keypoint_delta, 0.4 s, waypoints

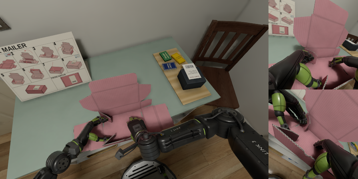R -3 650 111, -1 100 -6, -37 6 93, 96, tips 15 -12 123, 21 106 124, 4 106 125, -13 107 122, -28 104 102. L -139 623 126, 78 61 17, 22 0 -98, 76, tips 14 -1 124, 21 -91 125, 4 -93 125, -12 -93 122, -28 -93 108. Base. Camera 1471, 0 87 49, 100 0 0

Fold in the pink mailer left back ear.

R500513506505492488504504486t500501500i500500500m503511499r500500500l500500500 L490500500499500498499501498t501501500i501500500m500501500r500500500l500499500 B500500500
